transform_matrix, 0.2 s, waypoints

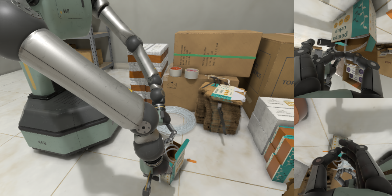R 563 -297 120, 3 38 -93, -100 -1 -3, 0, tips 0 -13 145, 23 -1 145, 0 3 148, -23 1 146. L 566 -166 132, 27 -74 -61, 93 36 -2, 0, tips 0 13 130, 23 -78 145, 0 -3 133, -23 -78 145. Camera 627 -646 603, -24 86 -46, 97 25 -3
right matrix: 0.025 -0.999 0.025 0.563 -0.926 -0.013 0.378 -0.297 -0.377 -0.033 -0.926 0.120; gripper: 0.000; thumb: 0.000 -0.013 0.145; index: 0.023 -0.001 0.145; middle: 0.000 0.003 0.148; ring: -0.023 0.001 0.146
left matrix: -0.239 0.933 0.271 0.566 0.566 0.360 -0.742 -0.166 -0.789 -0.024 -0.614 0.132; gripper: 0.000; thumb: 0.000 0.013 0.130; index: 0.023 -0.078 0.145; middle: 0.000 -0.003 0.133; ring: -0.023 -0.078 0.145

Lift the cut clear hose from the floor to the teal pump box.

right matrix: 0.024 -0.999 0.025 0.565 -0.926 -0.013 0.378 -0.294 -0.377 -0.033 -0.926 0.120; thumb: 0.000 -0.009 0.143; index: 0.023 -0.001 0.146; middle: 0.000 -0.002 0.145
left matrix: -0.205 0.939 0.277 0.566 0.585 0.344 -0.734 -0.164 -0.785 0.012 -0.620 0.130; thumb: 0.000 0.005 0.125; middle: 0.000 0.010 0.123; ring: -0.023 -0.078 0.146
